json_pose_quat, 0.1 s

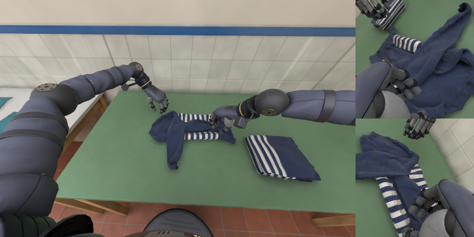R 474 -122 128, 0 0 -100, 69 72 0, 23, tips 15 28 124, 21 66 125, 4 66 125, -12 66 122, -27 68 110. L 597 176 88, 0 1 -100, 32 95 1, 26, tips 15 -26 124, 21 -67 126, 4 -68 125, -13 -68 122, -27 -70 109. Head 7 46. Camera 130 9 521, 69 8 -72, 12 -99 0
{"right": {"position": [0.474, -0.122, 0.128], "rotation": [0.003, 0.371, 0.929, 0.000], "gripper": 0.023, "thumb": [0.015, 0.028, 0.124], "index": [0.021, 0.066, 0.125], "middle": [0.004, 0.066, 0.125], "ring": [-0.012, 0.066, 0.122], "little": [-0.027, 0.068, 0.110]}, "left": {"position": [0.597, 0.176, 0.088], "rotation": [0.001, 0.162, 0.987, 0.003], "gripper": 0.026, "thumb": [0.015, -0.026, 0.124], "index": [0.021, -0.067, 0.126], "middle": [0.004, -0.068, 0.125], "ring": [-0.013, -0.068, 0.122], "little": [-0.027, -0.070, 0.109]}, "head": [0.122, 0.798]}

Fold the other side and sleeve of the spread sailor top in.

{"right": {"position": [0.456, -0.098, 0.125], "rotation": [0.002, 0.325, 0.946, 0.000], "middle": [0.004, 0.067, 0.125], "ring": [-0.012, 0.065, 0.122]}, "left": {"position": [0.600, 0.174, 0.083], "rotation": [0.001, 0.177, 0.984, 0.003], "gripper": 0.029, "thumb": [0.015, -0.025, 0.124], "index": [0.021, -0.069, 0.126], "middle": [0.004, -0.069, 0.125], "ring": [-0.013, -0.070, 0.122], "little": [-0.027, -0.071, 0.109]}}
